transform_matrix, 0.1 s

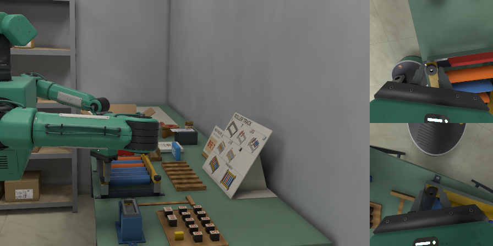R 384 85 84, 0 0 -100, -51 86 0, 35. L 383 457 84, 0 0 -100, 94 -33 0, 35. Base. Camera 310 -1538 600, 22 96 -19, 98 -22 3
right matrix: -0.858 -0.514 0.000 0.384 -0.514 0.858 0.004 0.085 -0.002 0.004 -1.000 0.084; gripper: 0.035
left matrix: 0.332 0.943 0.004 0.383 0.943 -0.332 0.001 0.457 0.002 0.003 -1.000 0.084; gripper: 0.035
base: 0.000 0.000 0.000

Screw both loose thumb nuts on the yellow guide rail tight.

right matrix: -0.509 -0.861 -0.003 0.383 -0.861 0.509 0.003 0.084 -0.001 0.004 -1.000 0.084
left matrix: -0.158 0.987 0.008 0.382 0.987 0.158 -0.005 0.457 -0.006 0.007 -1.000 0.084
